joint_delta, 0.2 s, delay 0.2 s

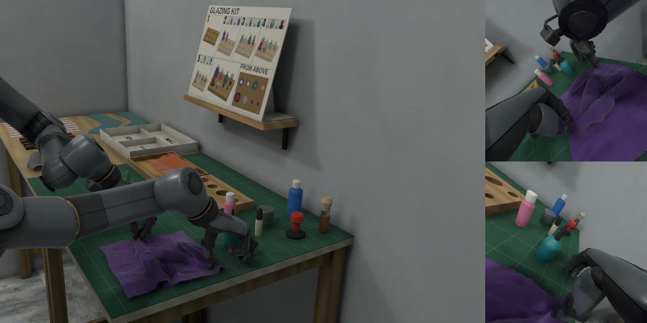R joints -5 63 -18 112 28 -50 47, 528 -395 18, 4 0 -100, 99 -14 4, 60, tips 17 9 123, 27 85 125, 6 85 125, -13 41 67. L joints 49 -1 -82 93 9 -94 89, 395 -222 39, 0 1 -100, -99 16 0, 0, tips 16 -43 124, 24 -57 124, 6 -55 126, -14 -43 56. Torso joints 650. Base. Camera 49 -1109 531, 55 77 -32, 82 -57 5

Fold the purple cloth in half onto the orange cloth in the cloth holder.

R520493490484504499494498t501501500i500500500m500500500r500500500 L499497498491499507501500t508459476i498518492m500523486r500500500 B500500500
